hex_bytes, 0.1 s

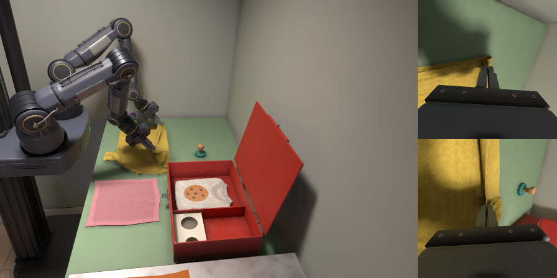R -210 771 1187, 64 76 10, 75 -65 12, 3. L -213 780 1453, 61 79 10, 78 -62 13, 3. Base. Camera 815, 4 51 86, 100 -7 0

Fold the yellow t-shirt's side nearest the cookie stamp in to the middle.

8017D180D800800800FFF8047F0809800800800FEF800800800
